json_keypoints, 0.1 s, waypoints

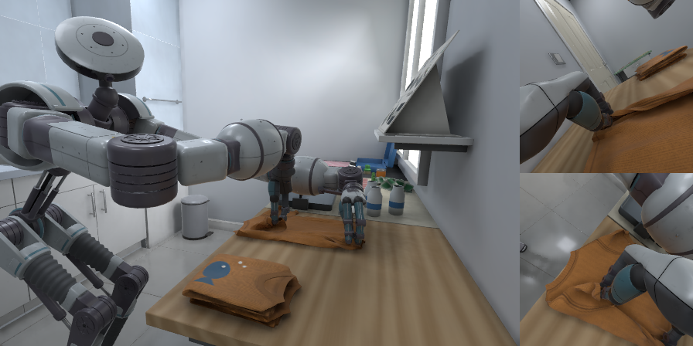R 733 -7 42, -6 -41 -91, 12 90 -41, 0, tips 21 46 154, 30 63 155, 4 58 153. L 953 -99 33, 1 -59 -81, 0 81 -59, 0, tips 20 -47 154, 30 -62 155, 5 -61 154. Base. Camera 816 -887 358, -15 97 -19, 99 15 1
{"right": {"points": [740.2, 42.5, 151.2, 732.0, -15.6, 46.1, 734.4, 2.4, 37.8], "thumb": [20.8, 45.7, 153.8], "index": [30.4, 62.7, 155.0], "middle": [4.0, 58.0, 153.0]}, "left": {"points": [952.2, -28.3, 130.0, 952.8, -90.9, 27.1, 952.8, -107.1, 38.9], "thumb": [20.2, -46.6, 153.8], "index": [30.5, -62.4, 154.9], "middle": [5.2, -61.3, 154.2]}, "base": [0.0, 0.0, 0.000]}

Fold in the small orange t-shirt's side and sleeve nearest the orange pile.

{"right": {"points": [740.1, 41.8, 151.4, 732.0, -16.0, 46.0, 734.5, 2.5, 37.7], "thumb": [25.3, 82.7, 137.1], "index": [28.1, 37.8, 143.1], "middle": [6.6, 49.1, 147.9]}, "left": {"points": [950.9, -30.5, 133.1, 952.0, -91.2, 29.1, 952.4, -107.6, 40.6], "thumb": [26.0, -83.3, 137.1], "index": [28.0, -38.1, 143.4], "middle": [7.2, -51.3, 148.2]}, "base": [0.8, 0.0, 0.000]}
